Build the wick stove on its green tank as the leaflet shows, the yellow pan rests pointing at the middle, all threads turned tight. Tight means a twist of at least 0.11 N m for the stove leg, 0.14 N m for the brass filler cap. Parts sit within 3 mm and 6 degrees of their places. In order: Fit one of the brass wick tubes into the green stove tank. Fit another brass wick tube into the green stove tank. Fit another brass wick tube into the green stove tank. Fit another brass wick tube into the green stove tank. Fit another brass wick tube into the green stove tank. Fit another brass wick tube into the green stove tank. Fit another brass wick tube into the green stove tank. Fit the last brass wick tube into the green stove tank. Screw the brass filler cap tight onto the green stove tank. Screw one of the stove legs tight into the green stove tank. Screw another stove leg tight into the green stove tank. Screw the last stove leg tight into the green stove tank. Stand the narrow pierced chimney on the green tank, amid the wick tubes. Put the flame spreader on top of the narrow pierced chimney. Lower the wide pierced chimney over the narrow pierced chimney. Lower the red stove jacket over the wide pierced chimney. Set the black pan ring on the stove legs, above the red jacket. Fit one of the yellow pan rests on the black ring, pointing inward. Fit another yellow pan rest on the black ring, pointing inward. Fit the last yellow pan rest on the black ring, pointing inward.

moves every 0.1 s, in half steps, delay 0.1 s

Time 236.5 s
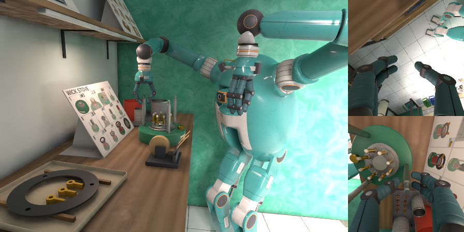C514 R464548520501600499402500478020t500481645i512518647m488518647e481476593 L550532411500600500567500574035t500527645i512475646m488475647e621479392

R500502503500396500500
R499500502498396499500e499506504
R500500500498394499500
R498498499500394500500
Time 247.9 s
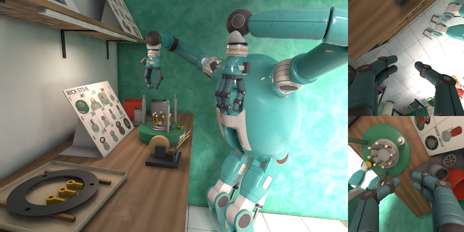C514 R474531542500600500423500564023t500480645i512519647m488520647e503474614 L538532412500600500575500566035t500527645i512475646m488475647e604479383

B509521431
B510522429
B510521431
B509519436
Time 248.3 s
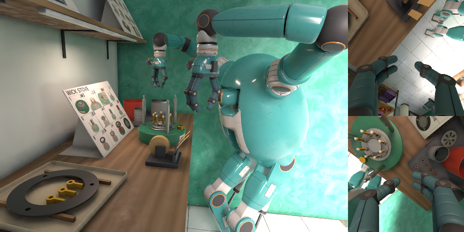C514 R482531557500600500438500579023t500480645i512519647m488520647e525474621 L516532416500600500587500549035t500527645i512475646m488475647e574479375

B507516445
B505513457
B504509470
B502505485
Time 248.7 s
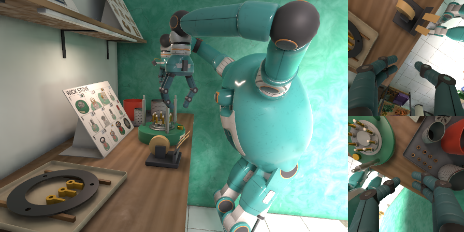C514 R489531567500600500451500587023t500480645i512519647m488520647e540474624 L501532422500600500594500534035t500527645i512475646m488475647e555479373

hold
hold
hold
hold
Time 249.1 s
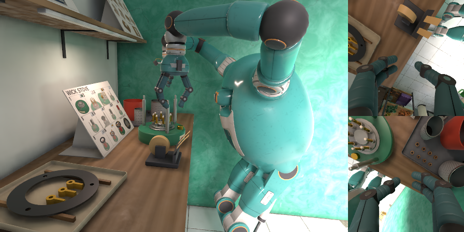C514 R490531568500600500453500588023t500480645i512519647m488520647e540474624 L500532423500600500594500533035t500527645i512475646m488475647e554479373

hold
R492504501t500495500i500505500m500505500
R484510505t500486500i500514500m500513500
R478514506500502500500t500479500i500521500m500521500
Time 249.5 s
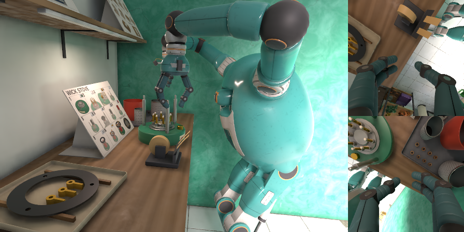C514 R488531568500600500453500588027t500477645i512521647m488522647e539474623 L500532423500600500594500533035t500527645i512475646m488475647e554479372

R475516506500504500500t500478500i500522500m500522500
R465522509500506500500
R457528510500510500500
R450536512500512500500
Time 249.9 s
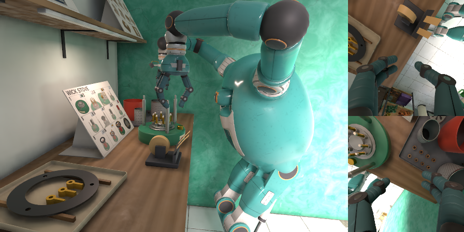C514 R483535569501600500455500589070t500456646i512543647m488543647e537474622 L500532423500600500594500533035t500527645i512475646m488475647e554479372

R445540513502514501500
R440540512500516503500
R440540512500516503500
R440540512500514500500e462508473
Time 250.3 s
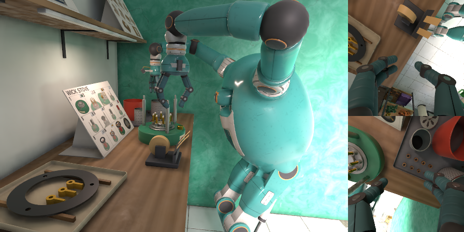C514 R469544572500600500466500594075t500453645i512545647m488546647e527477617 L500532423500600500594500533035t500527645i512475646m488475647e554479372

R439538510500514500500e461508469
R439538510500514503500e461516472
R443538509500514503500e464520475
R453538509502512501500e468518475
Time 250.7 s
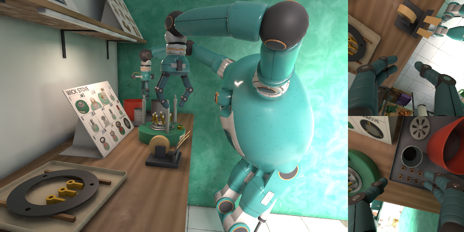C514 R457552574501600500476500597075t500453645i512545647m488546647e521479612 L500532423500600500594500533035t500527645i512475646m488475647e554479372

R465538506502510501500e472518481
R478534503e483516489
R489528501e491510493
R496518502
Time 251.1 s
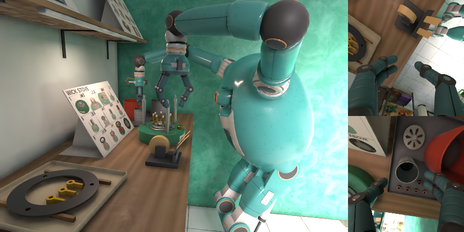C514 R449561575500600500483500598075t500453645i512545647m488546647e514484607 L500532423500600500594500533035t500527645i512475646m488475647e554479372

hold
hold
hold
R504518501
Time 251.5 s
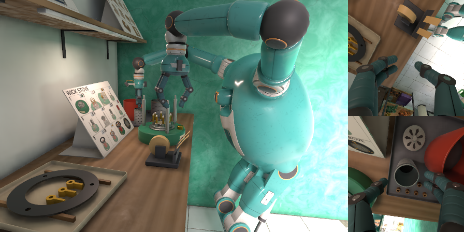C514 R448563575500600500482500598075t500453645i512545647m488546647e514484607 L500532423500600500594500533035t500527645i512475646m488475647e554479373

R506536502498502499500
R503542502
R500538500
R500522500
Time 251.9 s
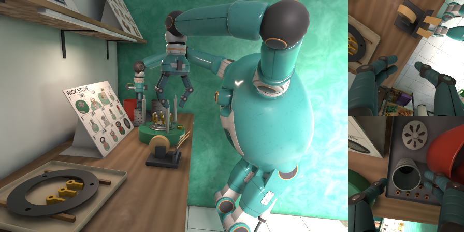C514 R449569576501600500483500599075t500453645i512545647m488546647e513486607 L500532423500600500594500533035t500527645i512475646m488475647e554479372

R500506500
hold
Rt500505500i500496500m500495500
hold
Rt500505500i500495500
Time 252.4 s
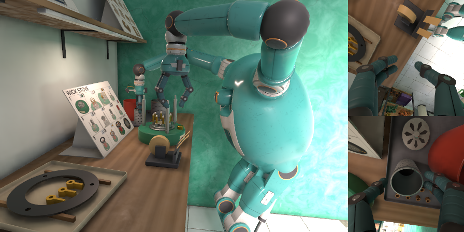C514 R449572576500600500483500599072t500455645i512544647m488544647e513488607 L500532423500600500594500533035t500527645i512475646m488475647e554479372

Rt500505500i500495500m500495500
Rt500505500i500495500m500495500
Rt500505500i500495500m500495500
Rt500505500i500495500m500495500
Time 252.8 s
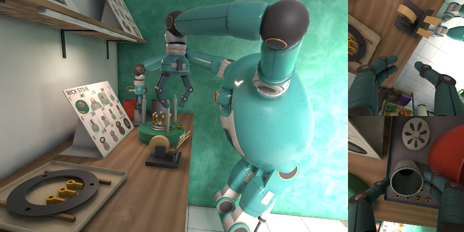C514 R449572576500600500483500599060t500461645i512539647m488538647e513488607 L500532423500600500594500533035t500527645i512475646m488475647e554479372

Rt500500501i500500499m500495500
Rt500503499i500498499m500498499
Rt500509498i500494499m500495499
Rt500515497i500490499m500491498
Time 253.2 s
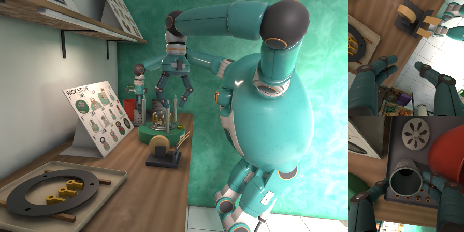C514 R449572576500600500483500599057t500462645i512537646m488536647e513488607 L500532423500600500594500533035t500527645i512475646m488475647e554479372

Ri500490499m500490499
R500494500t500514498i500489499m500489499
R500482500
R504468495500498500500m500489498
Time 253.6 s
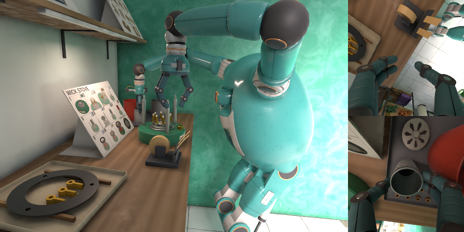C514 R449571576500600500483500599056t500464645i512537647m488536647e513488607 L500532423500600500594500533035t500527645i512475646m488475647e554479372

R511458489500494500500i500489498
R525450471500486500500
R540446452500476500500e518466504 Le499500502
R551446438500470500500e517464501
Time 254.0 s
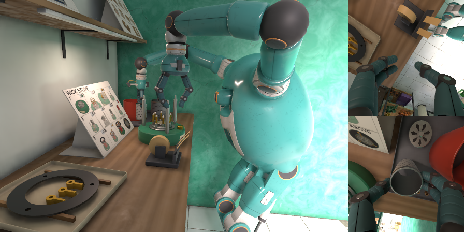C514 R454559569500600500473500596055t500463645i512537646m488536647e516481609 L500532423500600500594500533035t500527645i512475646m488475647e554479373

R558450429500468500500e512470497
R556450425498466499500e509470492
R556454425500466497500
R550448423500466500500
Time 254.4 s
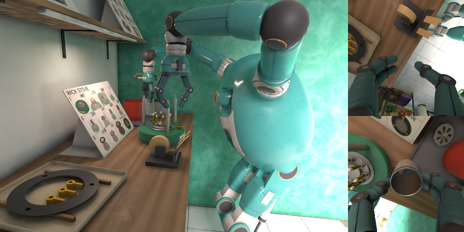C514 R467548553500600500449500586055t500463645i512537646m488536646e518475607 L500532423500600500594500533035t500527645i512475646m488475647e554479373

R549450421498466499500
R546450419498466499500
R542450416500466500500e489468459
R540454412498466499500e485468448
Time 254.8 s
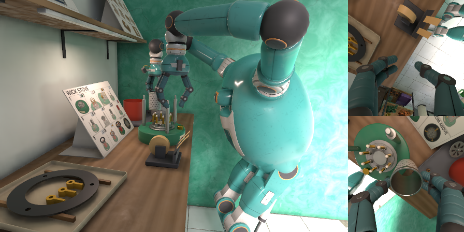C514 R478537536500600500429500570055t500463645i512537646m488536646e517469600 L500532423500600500594500533035t500527645i512475646m488475647e554479373

R539462411500466497500e482474445
R534478420501470498500e481482447
R526496434500478500500e481490452
R517516455498488499500e485500471
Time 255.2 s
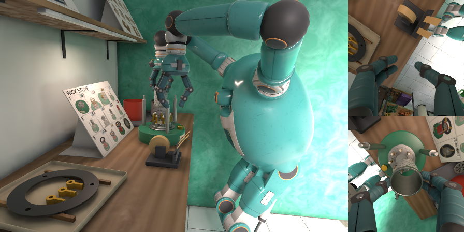C514 R486532518500600500415500552055t500463645i512537646m488536646e513464588 L500532423500600500594500533035t500527645i512475646m488475647e554478373

R509526479
R502524494
R500510500
hold
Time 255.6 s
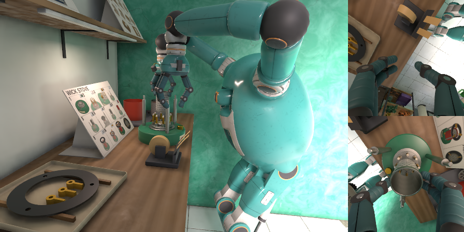C514 R487537515501600500414501551055t500463645i512537646m488536646e511466586 L500532423500600500594500533035t500527645i512475646m488475647e554478373

hold
R499514504499502502500
R500530510499504502500
R499544507
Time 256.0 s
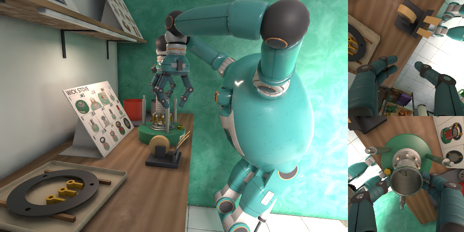C514 R487540516500600499415501552055t500463645i512537646m488536646e510467587 L500532423500600500594500533035t500527645i512475646m488475647e554478373

R499550502
R500546500
R500536500
R500520500
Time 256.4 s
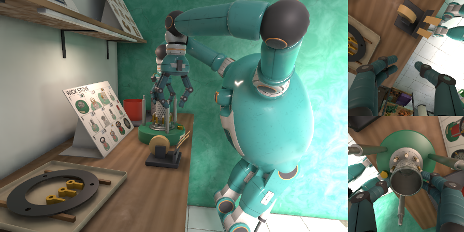C514 R487549516500600499415501552055t500463645i512537646m488536646e508470587 L500532423500600500594500533035t500527645i512475646m488475647e554478373

hold
hold
R500504500500502500500
R500508500
R500510500
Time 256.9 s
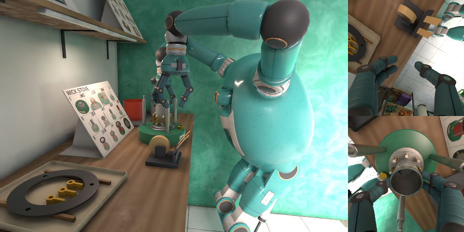C514 R487551516500600499415501553055t500463645i512537646m488536646e508472587 L500532423500600500594500533035t500527645i512475646m488475647e554478373

R500512500
R503514500e500498497
R501512498
hold
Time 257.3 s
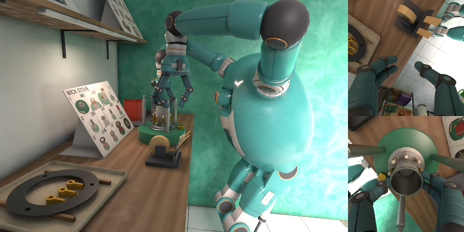C514 R487554516500600499415501553055t500463645i512537646m488536646e507472586 L500532423500600500594500533035t500527645i512475646m488475647e554478373

R499502502
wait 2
Rt500511498i500492499m500492499
Rt500504500i500497500m500497500
Rt500499500i500501500m500501500
Rt500498500i500502500m500502500
Rt500497500i500503500m500503500
Rt500496500i500504500m500504500
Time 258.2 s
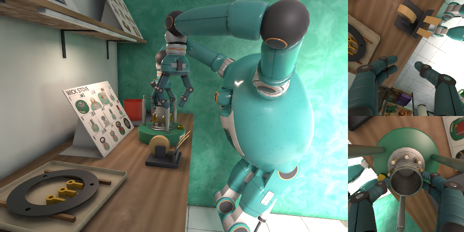C514 R487554516500600499415501553060t500461646i512538646m488537646e507472586 L500532423500600500594500533035t500527645i512475646m488475647e554478373

Rt500492500i500507500m500507500
Rt500494500
Ri500504500
Rm500502500
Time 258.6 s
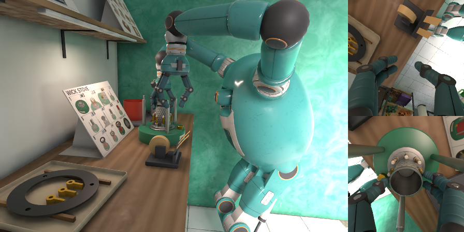C514 R487555516500600499415501553073t500454646i512545646m488544647e507472586 L500532423500600500594500533035t500527645i512475646m488475647e554478373

R500498500
R500486500
R500470500
R497458510500502500500
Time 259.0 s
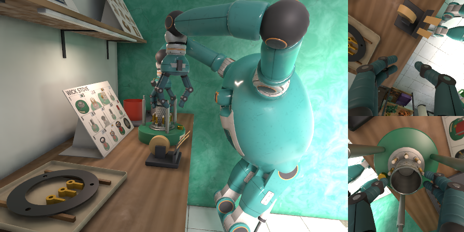C514 R487552516500600499415501553074t500454646i512545646m488544647e507472586 L500532423500600500594500533035t500527645i512475646m488475647e554478373

R490456525t500504500i500496500m500496500
R477470556500506500500t500512500i500488500m500488500
R466490583500512500500t500512500i500488500m500488500
R457504594500514500500t500512500i500488500m500488500e529512558
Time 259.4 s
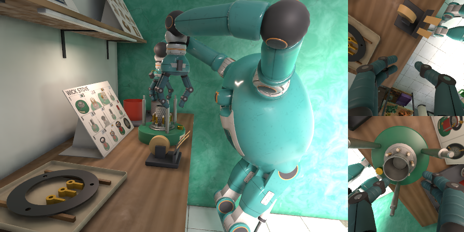C514 R482545528500600499418501558056t500463646i512536647m488536647e513471596 L500532423500600500594500533035t500527645i512475646m488475647e554478373

R452510594503514500500t500512500i500488500m500488500e524512547
R446510589503514500500t500512500i500488500m500488500e518518539
R441510586502514501500t500511500i500489500m500489500e514518531
R434510581502514501500t500507498i500495499m500495499e505518519
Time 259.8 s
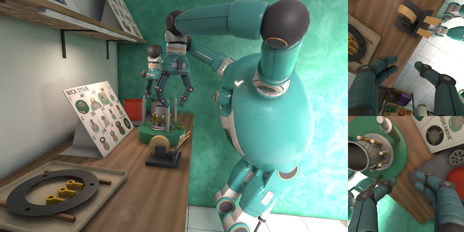C514 R470547548500600500425500566029t500476646i512523647m488523647e517474605 L500532423500600500594500533035t500527645i512475646m488475647e554479373

R427502575502514501500t500503500i500498500m500497500e497516508
R420500570502514501500t500506498i500496499m500495499e486516495
R417502564502514501500t500513496i500490497m500490497e478520486
R413502559502514501500t500502500i500499500m500499500e471520475
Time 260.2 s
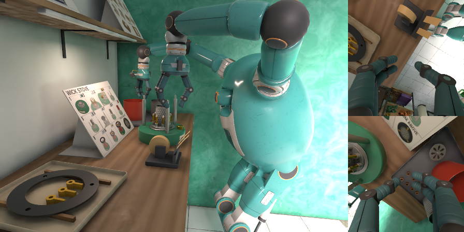C514 R452548564500600500433500574016t500484644i512518645m488517646e515479605 L500532423500600500594500533035t500527645i512475646m488475647e554479373

R413504554502514501500t500496502i500501501e463520463
R416522549502514501500m500505502
R421544543502514501500
R433568534503514502500
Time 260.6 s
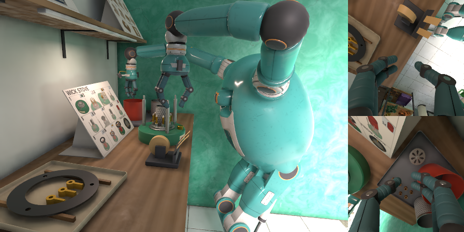C514 R436551574500600500440500580020t500481645i512518646m488518646e508483598 L500532423500600500594500533035t500527645i512475646m488475647e554479372

R452586523503514502500t500499500
R469590514500512503500
R482586506500510503500
R492570501502506501500
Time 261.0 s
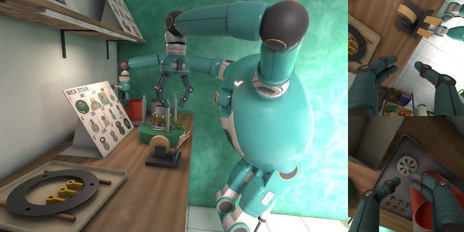C514 R426571579499600501449499586021t500480645i512519646m488519647e499500589 L500532423500600500594500533035t500527645i512475646m488475647e554479372

R497550500502504501500e495522491
R498526499
R500508500
hold
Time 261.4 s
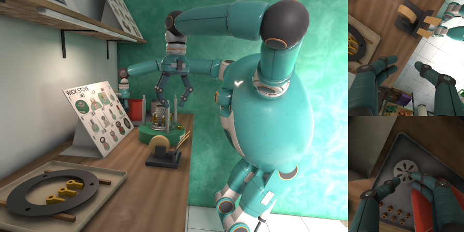C514 R425578579499600502451498587022t500480645i512519646m488519647e499503588 L500532423500600500594500533035t500527645i512475646m488475647e554479373

hold
R501516498
R501536498
R501542498500498500500
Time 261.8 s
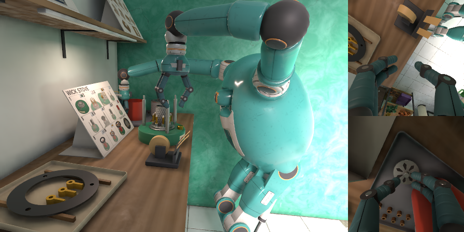C514 R426581578499600502451498587022t500480645i512519646m488519647e499504588 L500532423500600500594500533035t500527645i512475646m488475647e554479373

R501536498
R500522500
hold
hold
